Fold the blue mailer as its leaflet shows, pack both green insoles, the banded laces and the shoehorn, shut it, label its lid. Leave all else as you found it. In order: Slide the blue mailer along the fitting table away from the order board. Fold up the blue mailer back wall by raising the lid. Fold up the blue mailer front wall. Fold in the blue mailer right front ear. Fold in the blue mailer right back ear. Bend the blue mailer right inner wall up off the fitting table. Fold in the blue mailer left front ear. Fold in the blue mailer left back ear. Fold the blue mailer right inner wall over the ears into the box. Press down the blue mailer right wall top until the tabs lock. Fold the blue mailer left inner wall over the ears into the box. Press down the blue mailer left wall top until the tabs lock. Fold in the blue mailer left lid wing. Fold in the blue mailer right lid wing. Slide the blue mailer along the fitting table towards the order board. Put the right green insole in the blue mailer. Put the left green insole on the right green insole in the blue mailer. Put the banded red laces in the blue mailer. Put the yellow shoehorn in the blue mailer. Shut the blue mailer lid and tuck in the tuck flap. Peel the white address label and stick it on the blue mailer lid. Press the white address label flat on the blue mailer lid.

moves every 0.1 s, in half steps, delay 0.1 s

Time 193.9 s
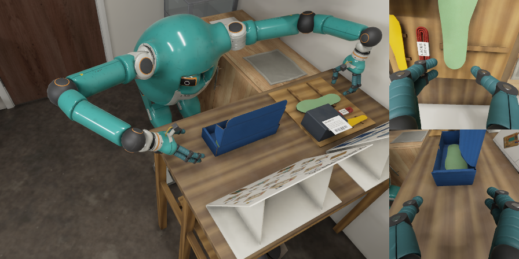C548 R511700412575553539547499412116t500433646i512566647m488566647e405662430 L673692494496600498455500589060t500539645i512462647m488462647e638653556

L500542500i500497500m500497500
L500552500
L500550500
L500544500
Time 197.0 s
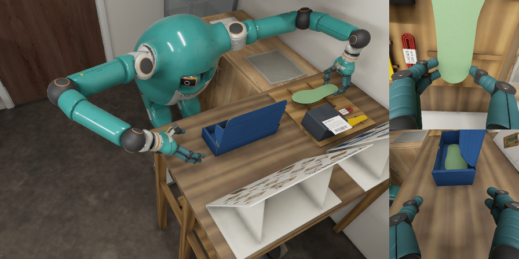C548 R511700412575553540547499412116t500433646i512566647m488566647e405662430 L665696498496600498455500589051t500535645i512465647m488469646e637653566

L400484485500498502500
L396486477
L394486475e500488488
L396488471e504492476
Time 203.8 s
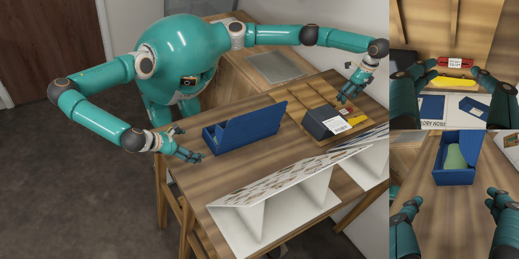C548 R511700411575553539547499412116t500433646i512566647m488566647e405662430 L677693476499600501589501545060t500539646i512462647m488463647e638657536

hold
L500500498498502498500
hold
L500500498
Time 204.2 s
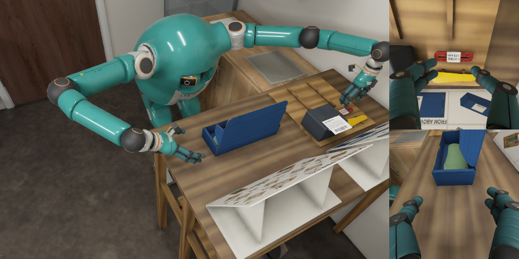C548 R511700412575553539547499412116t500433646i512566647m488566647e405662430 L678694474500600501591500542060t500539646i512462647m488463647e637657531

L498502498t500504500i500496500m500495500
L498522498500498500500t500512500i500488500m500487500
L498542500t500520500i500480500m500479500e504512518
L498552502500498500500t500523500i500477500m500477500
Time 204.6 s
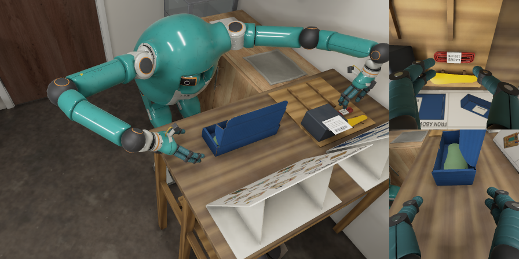C548 R511700411575553539547499412116t500433646i512566647m488566647e405662430 L678697473500600501590500543074t500546646i512455647m488455647e637658532

L500550500500498500500i500483500m500483500
L500546500t500510499i500490499
L500540500
L500522500
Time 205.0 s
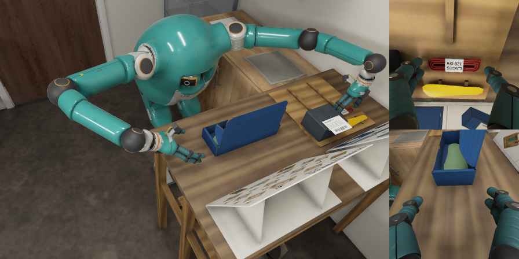C548 R511700411575553539547499412116t500433646i512566647m488566647e405662430 L678707473500600501590500544113t500566646i512435647m488435647e639662535

L500508500
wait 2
Lt500491500i500505500m500504499
hold
Lt500493500i500505500m500505500
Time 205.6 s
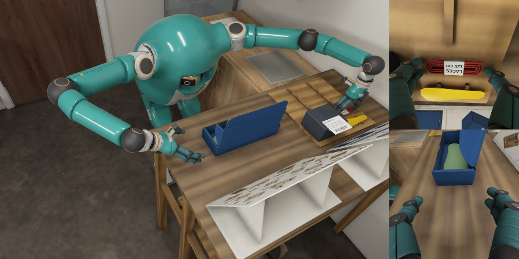C548 R511700412575553539547499412116t500433646i512566647m488566647e405662430 L678709474500600500590500544111t500564645i512436646m488436646e639663535

Lt500497500i500506500m500506500
Li500506500m500506500
Li500506500
Lt500497501i500507501m500507501
Lt500502501i500507501m500501501
Lt500500501i500503501m500503501
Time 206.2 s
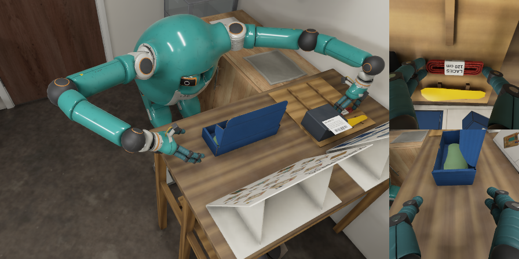C548 R511700412575553539547499412116t500433646i512566647m488566647e405662430 L678709473500600500590500544102t500560645i512441646m488442646e639663535

Lt500495501i500505501m500505501
Lt500490501i500508501m500509501
Lt500488501i500510501m500511501
Li500510501
Li500511501m500511501
L500492500t500490501
L500470502t500490501i500511501
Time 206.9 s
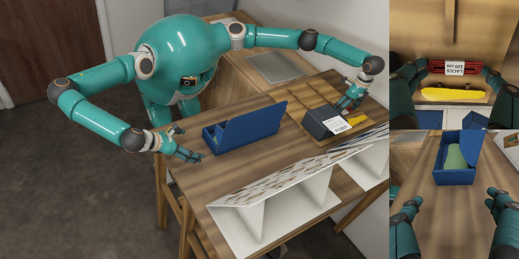C548 R511700412575553539547499412116t500433646i512566647m488566647e405662430 L678709473500600500590500544098t500559646i512444646m488444647e639663535

L492446510
L478432526
L459438549500498500500
L439454571500496500500
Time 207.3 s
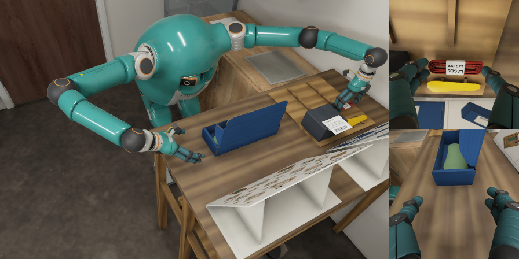C548 R511700411575553540547499412116t500433646i512566647m488566647e405662430 L676699476500600501590500544095t500559646i512446647m488446647e639659537

L421470575500496500500
L405476567500496502500e491472598
L392482539t500489501i500507500m500507500
L384488505500498502500
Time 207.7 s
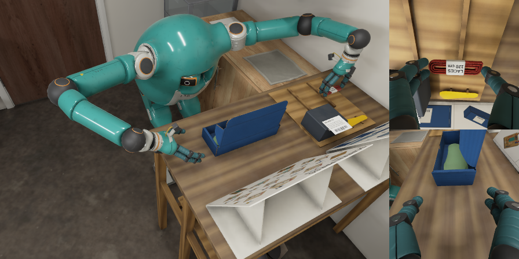C548 R511700412575553540547499412116t500433646i512566647m488566647e405662430 L660691490501600500589499546095t500559646i512447647m488447647e639655558

L382496477
L384496461500502502500
L383496453
L385498451498502502500e503500436
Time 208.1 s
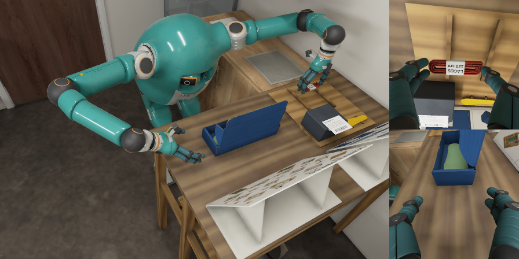C548 R511700412575553540547499412116t500433646i512566647m488566647e405662430 L635689487501600500589499546094t500558646i512447647m488447647e638653558

L387498449498500500500e499496428
L389498447498500500500
L391500443496500500500
L393502437e481490404
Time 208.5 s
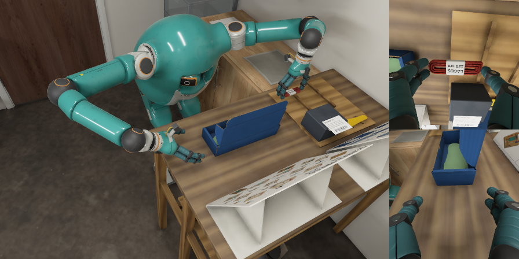C548 R511700412575553540547499412116t500433646i512566647m488566647e405662430 L611688477502600499589499546094t500558646i512447647m488447647e638653542

L399504435496500500500e471478406
L401504431e463482402
L403506429496500500500
L407506427
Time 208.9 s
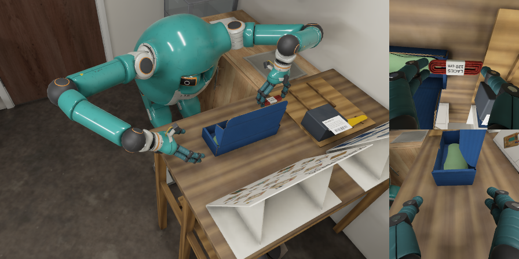C548 R511700412575553540547499412116t500433646i512566647m488566647e405662430 L589689463502600496589500546094t500558646i512447647m488447647e632650521

L421506435496500500500
L439506451
L464504468
L484502486
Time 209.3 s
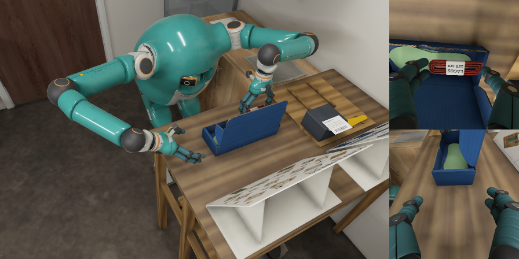C548 R511700411575553540547499412116t500433646i512566647m488566647e405662430 L572690449503600495589500546094t500558646i512447647m488447647e622650503

hold
hold
hold
hold
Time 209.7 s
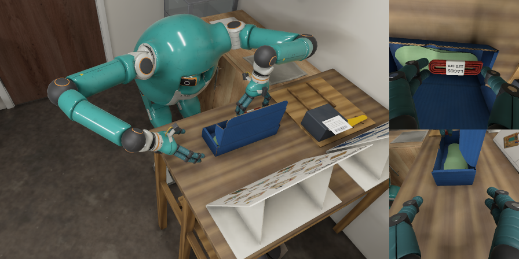C548 R511700412575553539547499412116t500433646i512566647m488566647e405662430 L570691447502600494589500546094t500558646i512447647m488447647e620650501

L502520486500502500500
L504542474
L502560472500502500500e496526486
L500566476e498528488
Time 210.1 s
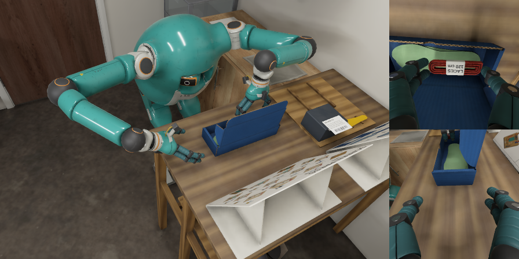C548 R511700412575553539547499412116t500433646i512566647m488566647e405662430 L570695445502600494589500545094t500558646i512447647m488447647e620653499

L500558486e500526492
L500542494
L500522500
L500508500
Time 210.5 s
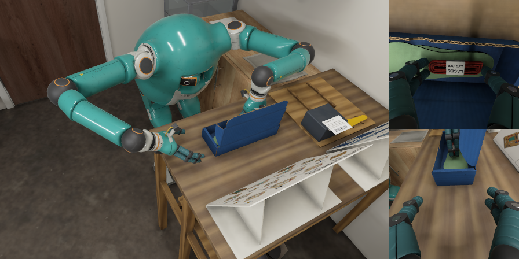C548 R511700412575553540547499412116t500433646i512566647m488566647e405662430 L570707441502600494589500545094t500558646i512447647m488447647e620658498

hold
hold
Lt500495500i500503500m500503500
Lt500501500i500500501m500500501
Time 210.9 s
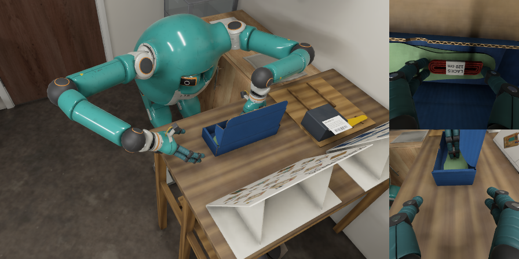C548 R511700412575553539547499412116t500433646i512566647m488566647e405662430 L570708441502600494589501545094t500558646i512447646m488447647e620659498

Lt500502500i500498500m500499500
Lt500503500i500497500m500497500
Lt500503500i500496500m500496500
Lt500506500i500491500m500492500
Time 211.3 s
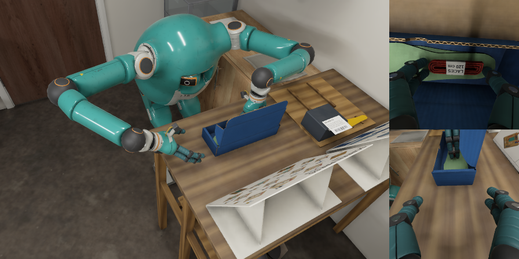C548 R511700412575553539547499412116t500433646i512566647m488566647e405662430 L570708441502600494589501545099t500561646i512445646m488445647e620659498

Lt500509500i500486500m500489500
Lt500506500i500485499
Lt500502500i500488499
Li500498500
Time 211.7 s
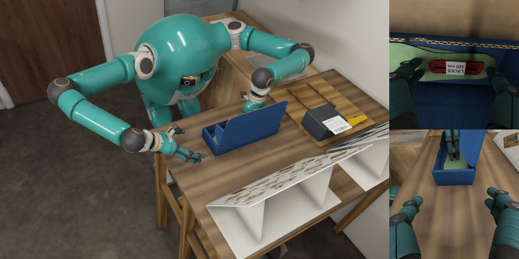C548 R511700412575553540547499412116t500433646i512566647m488566647e405662430 L570708441502600494589501545119t500569646i512432646m488435647e620659498

Li500503501
Li500505501
L500498500
hold
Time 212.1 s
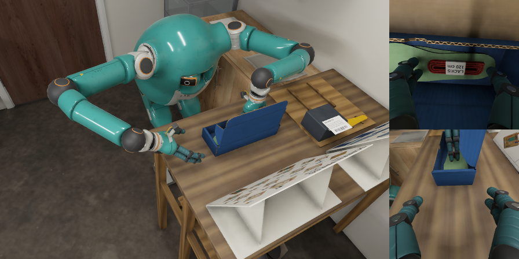C548 R511700412575553539547499412116t500433646i512566647m488566647e405662430 L570708441502600494589500545120t500569645i512430646m488433647e620659498

L500498500
L500498500i500501500
L500486502
L502464506
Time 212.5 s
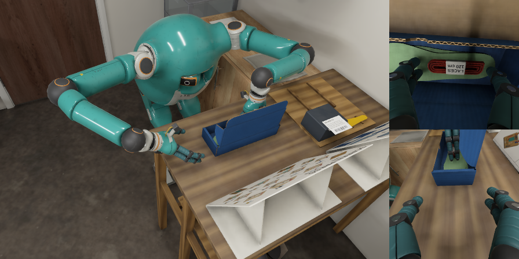C548 R511700412575553539547499412116t500433646i512566647m488566647e405662430 L570707441502600494589501545119t500569646i512432647m488433647e620658498

L506444520
L510430538
L513434548
L513450548
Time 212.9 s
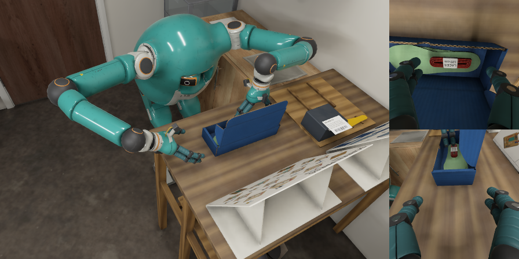C548 R511700411575553540547499412116t500433646i512566647m488566647e405662430 L572695447502600493589501545119t500568646i512433647m488433647e621653501

L508472536
L504490516
L500498502
hold
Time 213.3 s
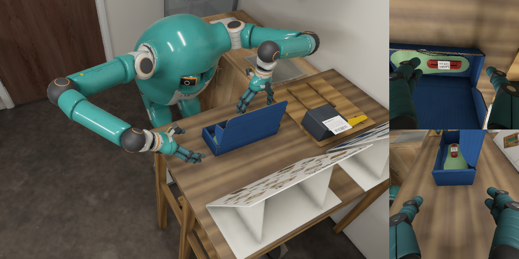C548 R511700412575553539547499412116t500433646i512566647m488566647e405662430 L573690453502600494589501545119t500568646i512433647m488433647e624650506

hold
hold
L520498512502492500500t500496500i500504500m500503500
L542496525502482502500t500488500i500512500m500511500e522492540
L566494539504470504500
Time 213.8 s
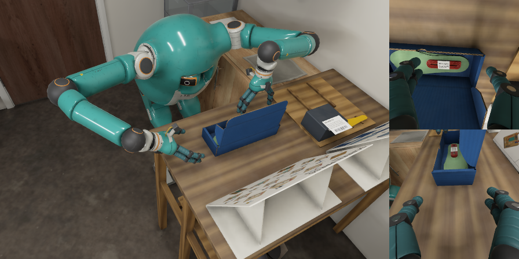C548 R511700411575553540547499412116t500433646i512566647m488566647e405662430 L574689454503600495588500547117t500568646i512433647m488433647e625650507

L585494549504460504500t500491500i500511500m500511500
L601494555506454504500t500495500i500511500m500511500
L609494557506452504500t500496500i500512500m500511500
L613494555504450502500t500495500i500511500m500511500
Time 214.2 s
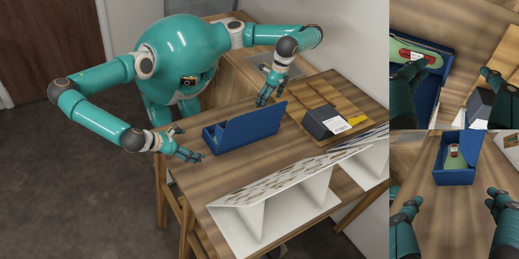C548 R511700412575553540547499412116t500433646i512566647m488566647e405662430 L592688464501600498573501569092t500556646i512447647m488447647e633650523

L615494553502450502500t500493500i500512500m500511500e519498594
L615496549502450500500t500492500i500512500m500511500e511494586
L619496547502448500500t500491500i500512500m500512500
L619496545500448500500t500491500i500505500m500505500
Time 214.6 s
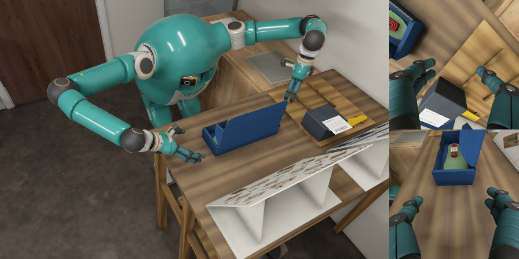C548 R511700412575553539547499412116t500433646i512566647m488566647e405662430 L616687475499600500542500591071t500549646i512461647m488460647e637650543

L619496543500450498500t500491500i500504500m500505500
L618498533500450498500t500489500i500502500m500504500
L620502519500450498500t500499499i500504499m500504499
L620506493500452498500t500496499i500506499m500507499
